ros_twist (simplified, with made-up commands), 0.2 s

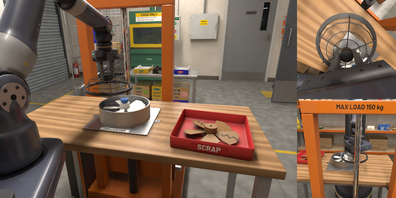R 510 -253 173, 1 -1 -100, 44 -90 1, 39. Base. Camera -437 -262 373, 93 -18 -33, -20 -98 -2

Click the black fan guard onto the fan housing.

twist: {linear: {x: -0.205, y: -0.108, z: -0.015}, angular: {x: 0.00, y: 0.00, z: 0.00}}
gripper: {position: 0.029}
cmd_vel: {linear: {x: 0.000, y: 0.000}, angular: {z: 0.00}}
